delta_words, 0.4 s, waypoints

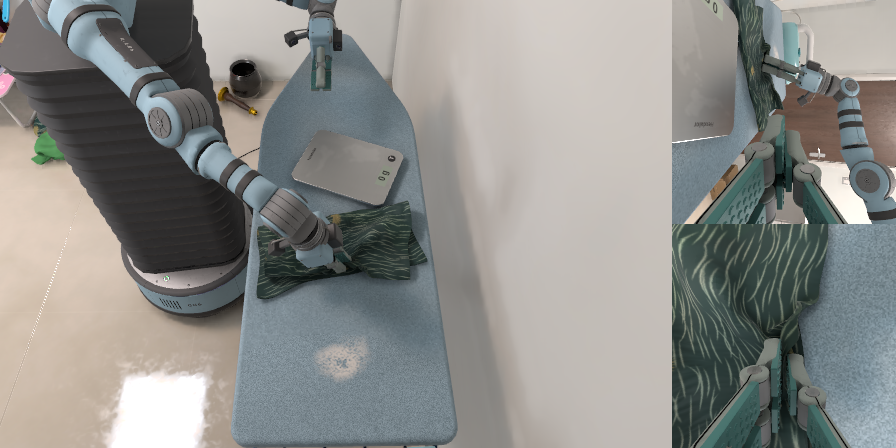R 9 829 483, 37 92 14, 8 12 -99, 3. L -29 704 866, 0 22 -98, -4 -98 -22, 0. Camera 1735, 0 82 57, 100 -1 0

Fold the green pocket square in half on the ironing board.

R left 1 near 3 cw 2 close 3 L right 1
